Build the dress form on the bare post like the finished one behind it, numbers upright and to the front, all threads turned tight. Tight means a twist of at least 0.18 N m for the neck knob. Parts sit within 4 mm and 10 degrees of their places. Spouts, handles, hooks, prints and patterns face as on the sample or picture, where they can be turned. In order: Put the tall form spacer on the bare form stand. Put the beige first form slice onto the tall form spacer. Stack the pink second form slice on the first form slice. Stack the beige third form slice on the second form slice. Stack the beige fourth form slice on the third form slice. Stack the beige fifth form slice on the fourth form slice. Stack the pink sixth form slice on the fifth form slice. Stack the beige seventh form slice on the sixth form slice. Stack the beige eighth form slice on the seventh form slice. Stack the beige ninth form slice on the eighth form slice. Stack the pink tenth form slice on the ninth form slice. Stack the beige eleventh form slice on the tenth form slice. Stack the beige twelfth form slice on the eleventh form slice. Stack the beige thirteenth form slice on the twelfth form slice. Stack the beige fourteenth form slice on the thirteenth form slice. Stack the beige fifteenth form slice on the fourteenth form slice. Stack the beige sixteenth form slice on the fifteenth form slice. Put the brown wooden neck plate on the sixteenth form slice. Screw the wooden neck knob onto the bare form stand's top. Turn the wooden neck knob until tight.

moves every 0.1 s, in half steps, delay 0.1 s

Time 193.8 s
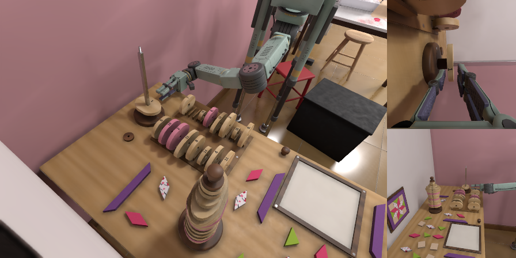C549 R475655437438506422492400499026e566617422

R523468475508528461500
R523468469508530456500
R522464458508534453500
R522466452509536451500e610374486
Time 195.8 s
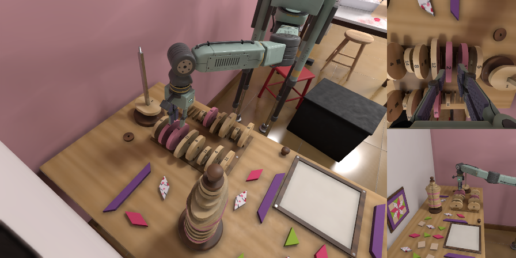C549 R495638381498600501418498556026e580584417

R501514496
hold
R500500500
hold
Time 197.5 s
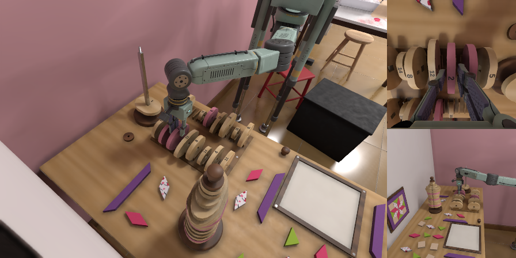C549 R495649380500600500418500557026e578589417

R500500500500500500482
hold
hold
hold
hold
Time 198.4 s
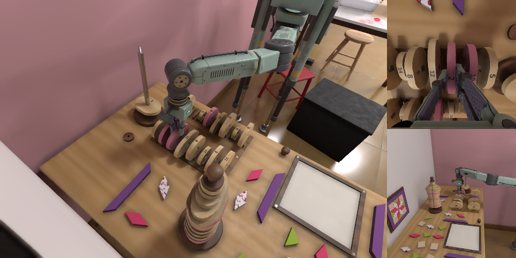C549 R495649380500600500418500557015e578589417

hold
R500492500
R500478500
R500456500
R501438501500498503500
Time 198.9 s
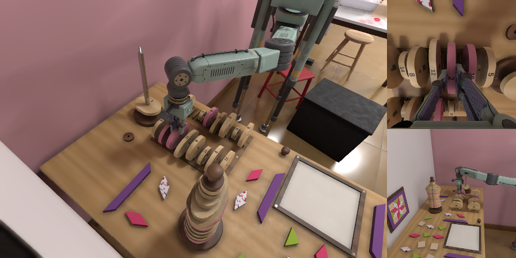C549 R495646380500600500418500557015e578588417

R506424503498492509500e527458500
R512414505497486519500e556448492
R513404509496480529500e586444489
R512402516496474537500e601454487
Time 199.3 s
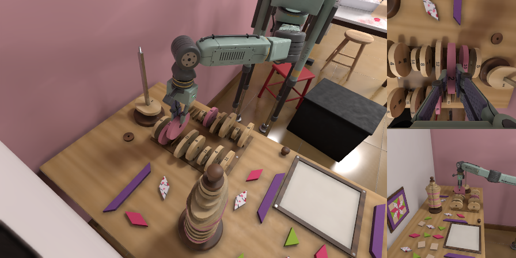C549 R497630380492600497415494552015e583580417

R507398525492468544500e611472485
R500398533491466549500e605496485
R493400537492464550500e593504490
R489400542494464551500e581496498
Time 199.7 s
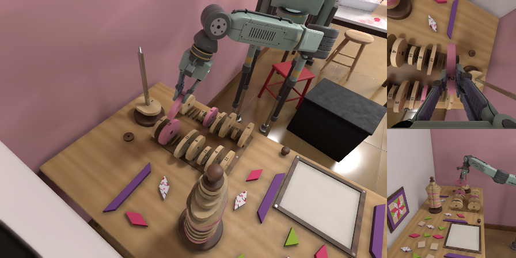C549 R498609386463592486411469533015e604574414

R484404547493464553500e564502498
R478410553493464553500e548502501
R471418555493464553500e531492504
R467428557491464551500e506500500
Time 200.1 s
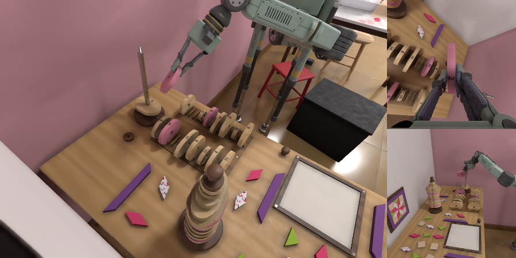C549 R494590396438572468422439514015e618574414

R463438558491462551500e482502499
R456450560491462551500e462496500
R450462560491464551500e432508498
R446474562491464551500e405526495
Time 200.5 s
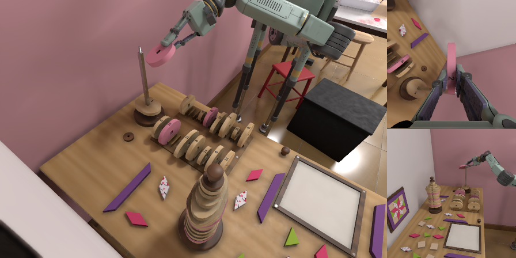C549 R486578408428544446447415502015e615573414

R445494558492464550500
R445510555492466547500
R446522553491470543500
R449530551493474537500
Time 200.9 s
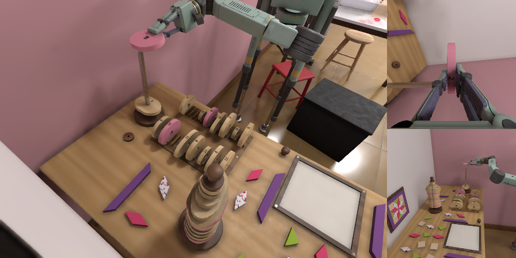C549 R475577420433516427479402498015e594577415

R455536540494478530500
R465536533495484523500
R481528518496492513500
R495518506
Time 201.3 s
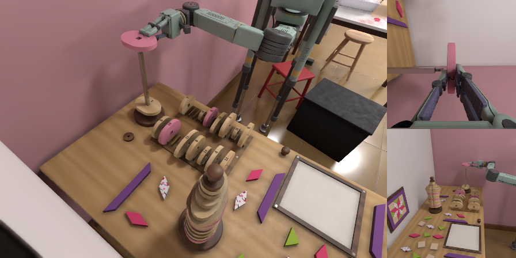C549 R466585428442501418499400500015e573582421

hold
hold
R500500500
hold
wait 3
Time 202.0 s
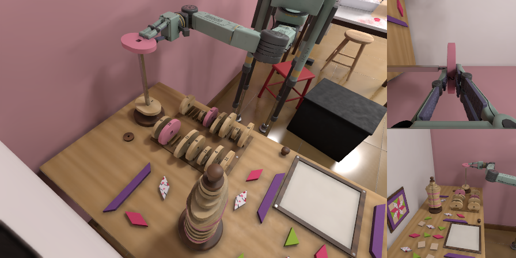C549 R466586428443500418499400500015e571584421

hold
R500506497501500501500
R500514497
R500524497e497506500
R500526500
R501526501
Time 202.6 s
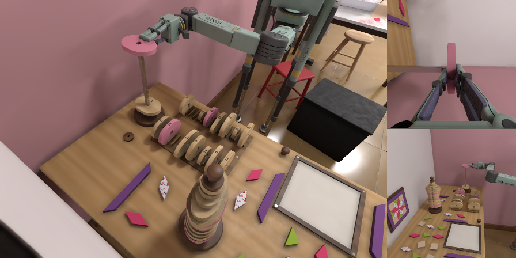C549 R466589428443501418500400499015e571585421

R500528500
R500532500
R500538500
R500556500e493524499
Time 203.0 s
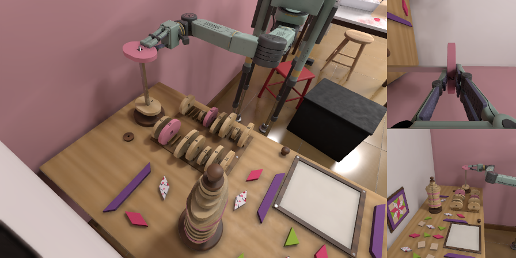C549 R466595428443501418500400499015e571588420

R500572500e494528497
R500590500
R501600499
R501606499e487556502
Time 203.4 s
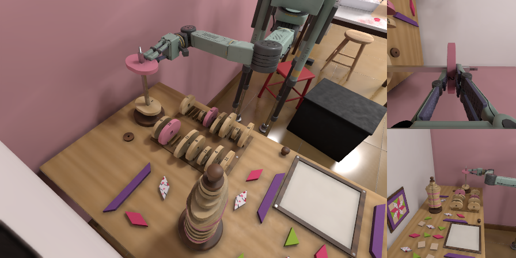C549 R466609428443500418500400500015e569594420

R500606500501500499500e489552503
R500604500
R500602500
R500584500e490542508
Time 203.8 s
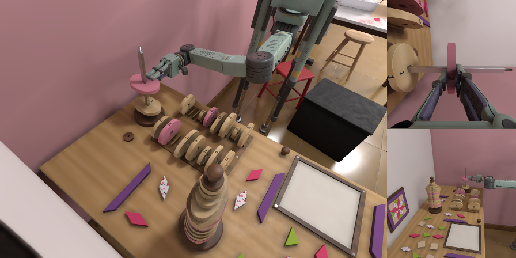C549 R466631428443501418499400499015e567606420

R500570500e488532510
R500550500
R500540500
R500522500
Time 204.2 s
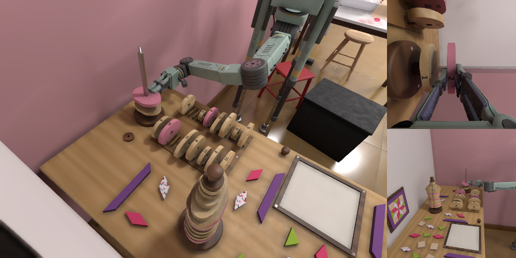C549 R466646428443501418499400499015e565613422

R500514500
hold
hold
hold
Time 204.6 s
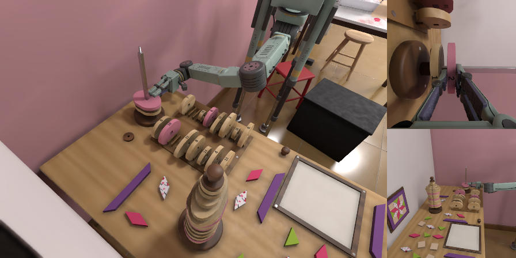C549 R466649428443501418499400499015e565616422

hold
R500498500499500501510
R500500500499500501505
R500500500500500500500
hold
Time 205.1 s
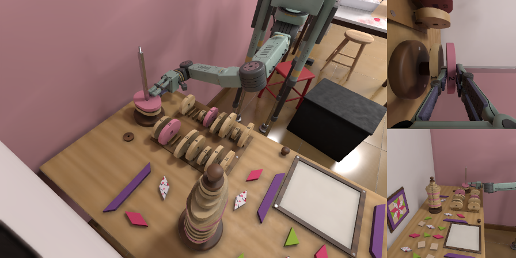C549 R466649428443501418500400499021e565616422

hold
hold
R505500507
R511500515
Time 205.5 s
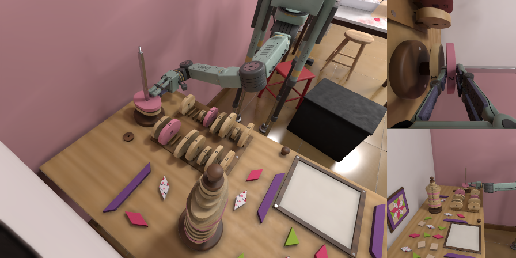C549 R466649428443501418499400499021e565616422

R517500523
R521498527
R524498536e493500505
R527498536e494498503
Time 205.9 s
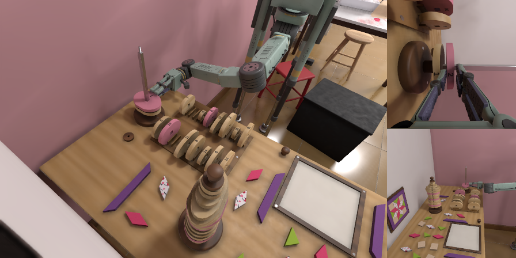C549 R469649432442501418499400499021e565616423

R528494528501506490500
R529488518503514481508
R534478504506520470500
R537476495507526463500
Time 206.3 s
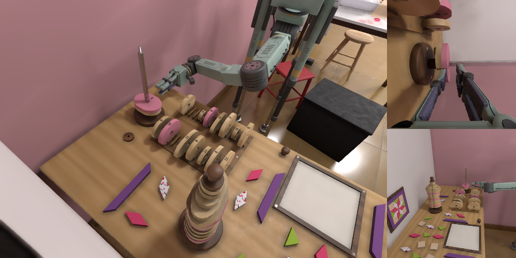C549 R475648438439506421493400498021e567613421

R542474487507530457500
R546474479508534453500e617400461
R552474472510536450500e632388474
R562472465510538447500e647380490
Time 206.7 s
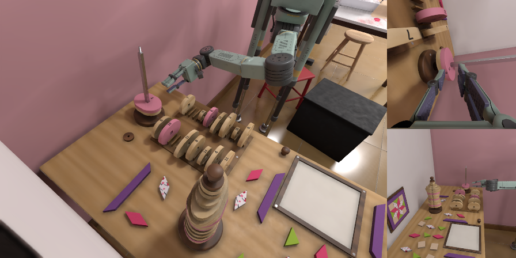C549 R483643436429528435464407498028e586598412

R570474461510538447500e653400504
R576478458510536450500e649440511
R583482454510536450500e642474513
R587482449510536450500e617500514
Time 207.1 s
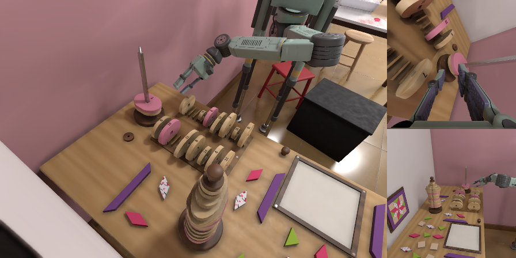C549 R498638428431559457433426506028e616578412

R588486445509538449500e591504516
R591492442510538447500e566496517
R592496440510538447500e543488515
R592500440510538447500e519490509
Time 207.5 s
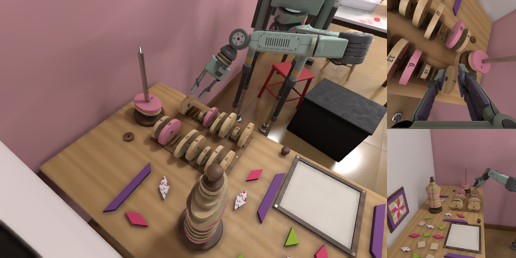C549 R516635418448582477415453522028e636577415

R588506445510536450500e503494503
R585510445509534451500e490496499
R576512450508530456500e481496497
R567516453507526460500e476498494
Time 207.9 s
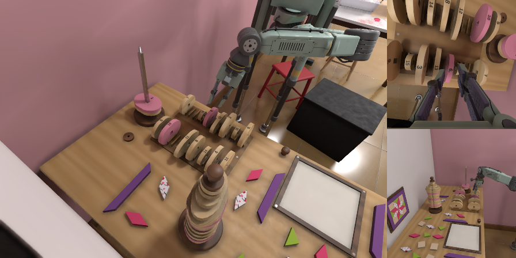C549 R534635407475597494412480543028e639575417

R553518462506520467500e478498494
R541520470503516473500
R523520483501508484500
R508518494
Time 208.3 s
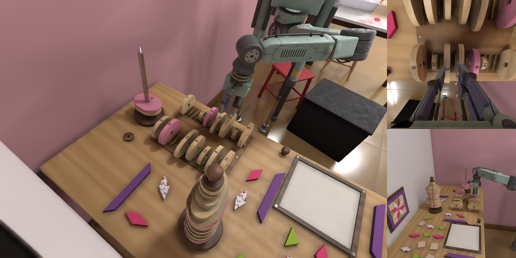C549 R545638399497600500417498556028e636575416

R501512499
hold
hold
hold
